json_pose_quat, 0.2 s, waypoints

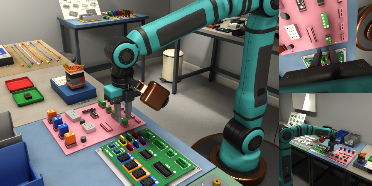R 637 43 55, 0 1 -100, -96 -26 0, 26. Camera 838 751 512, -30 -84 -45, -94 34 0
{"arm": {"position": [0.637, 0.043, 0.055], "rotation": [0.002, -0.795, 0.606, 0.003], "gripper": 0.026}}

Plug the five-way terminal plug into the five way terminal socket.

{"arm": {"position": [0.641, -0.023, 0.054], "rotation": [-0.001, -0.795, 0.607, 0.001]}}
